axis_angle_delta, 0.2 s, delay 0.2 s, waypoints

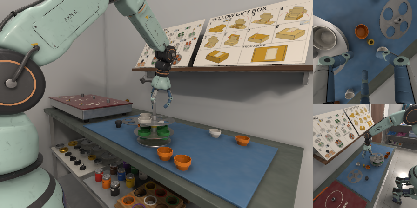R 542 115 148, 7 22 -97, 95 27 13, 60, tips 0 -38 146, 33 19 147, -33 19 146. Base. Camera -63 -448 291, 72 68 -17, 69 -72 2

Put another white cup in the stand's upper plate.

position: 6.4 3.2 -5.8; rotation: 0.83 -0.17 -0.54 4.6; gripper: 6.0; thumb: 0.0 0.1 0.0; index: -0.1 0.0 0.0; middle: 0.0 -0.1 0.0
base: 0.0 0.0 0.0
